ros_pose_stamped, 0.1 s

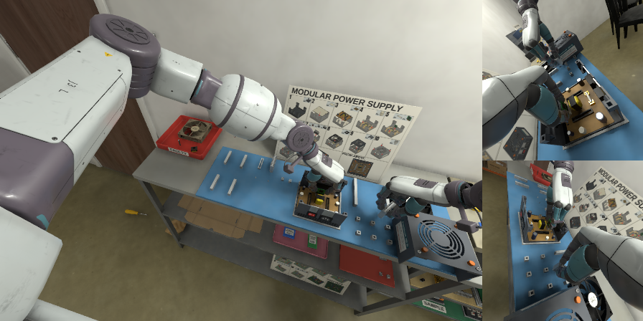R 555 -339 940, 0 1 -100, 70 71 0, 0, tips 22 45 153, 24 75 155, 9 56 78. L 603 -151 910, 7 -9 -99, 6 99 -8, 11, tips 21 -36 153, 23 -80 155, 9 -56 80. Base. Head 14 48. Camera 139 19 1518, 64 16 -75, 25 -97 0
right_pose: {position: {x: 0.5552, y: -0.3393, z: 0.9397}, orientation: {x: -0.378, y: -0.926, z: -0.003, w: 0.004}}
right_gripper: {position: 0.0000}
right_thumb: {thumb_x: 0.0222, thumb_y: 0.0448, thumb_z: 0.1533}
right_index: {index_x: 0.0238, index_y: 0.0745, index_z: 0.1548}
right_middle: {middle_x: 0.0090, middle_y: 0.0558, middle_z: 0.0780}
left_pose: {position: {x: 0.6031, y: -0.1505, z: 0.9099}, orientation: {x: 0.028, y: 0.998, z: -0.043, w: 0.036}}
left_gripper: {position: 0.0111}
left_thumb: {thumb_x: 0.0208, thumb_y: -0.0363, thumb_z: 0.1529}
left_index: {index_x: 0.0232, index_y: -0.0798, index_z: 0.1546}
left_middle: {middle_x: 0.0091, middle_y: -0.0557, middle_z: 0.0802}
base: {forward: 0.0000, left: 0.0000, turn_left: 0.000}
head: {pan: 0.250, tilt: 0.843}

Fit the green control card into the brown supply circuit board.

right_pose: {position: {x: 0.5553, y: -0.3393, z: 0.9398}, orientation: {x: -0.378, y: -0.926, z: -0.003, w: 0.003}}
right_thumb: {thumb_x: 0.0232, thumb_y: 0.0526, thumb_z: 0.1512}
right_index: {index_x: 0.0247, index_y: 0.0678, index_z: 0.1528}
left_pose: {position: {x: 0.6031, y: -0.1505, z: 0.9079}, orientation: {x: 0.028, y: 0.998, z: -0.043, w: 0.036}}
left_gripper: {position: 0.0000}
left_thumb: {thumb_x: 0.0216, thumb_y: -0.0443, thumb_z: 0.1512}
left_index: {index_x: 0.0242, index_y: -0.0718, index_z: 0.1525}
left_middle: {middle_x: 0.0090, middle_y: -0.0558, middle_z: 0.0798}
base: {forward: 0.0000, left: -0.0001, turn_left: 0.000}
